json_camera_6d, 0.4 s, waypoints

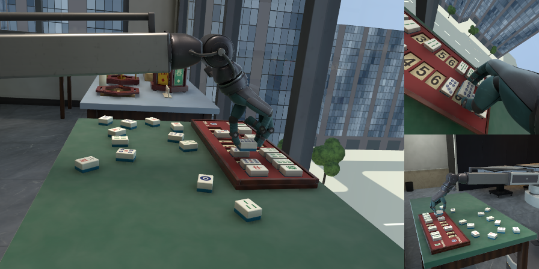R 112 13 823, -10 95 28, 97 3 24, 38, tips 15 18 122, 24 71 123, 7 71 123, -8 29 64, -17 31 56. Base. Camera 306, 9 -96 -28
{"arm": {"position": [0.112, 0.013, 0.823], "rotation": [-0.223, -0.296, 0.929, 0.970, 0.027, 0.242], "gripper": 0.038, "thumb": [0.015, 0.018, 0.122], "index": [0.024, 0.071, 0.123], "middle": [0.007, 0.071, 0.123], "ring": [-0.008, 0.029, 0.064], "little": [-0.017, 0.031, 0.056]}, "base": [0.000, 0.000, 0.000]}

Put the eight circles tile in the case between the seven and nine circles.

{"arm": {"position": [0.109, 0.032, 0.824], "rotation": [-0.223, -0.297, 0.928, 0.970, 0.028, 0.242], "gripper": 0.023, "thumb": [0.016, 0.029, 0.121], "index": [0.023, 0.065, 0.122], "middle": [0.006, 0.067, 0.122], "ring": [-0.008, 0.029, 0.063], "little": [-0.016, 0.031, 0.057]}, "base": [0.000, 0.000, 0.000]}
